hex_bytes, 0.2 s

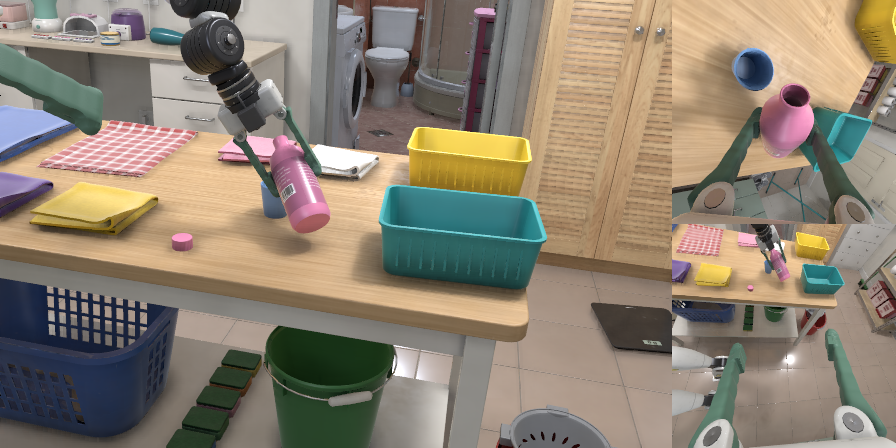R -234 142 457, 33 64 70, 94 -30 -17, 124. L -52 382 1033, 52 85 8, 85 -52 3, 61. Camera 1302, 2 41 91, 100 -5 0

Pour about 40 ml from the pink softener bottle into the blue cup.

8018008008008008000007D87E68617B171D6E9951
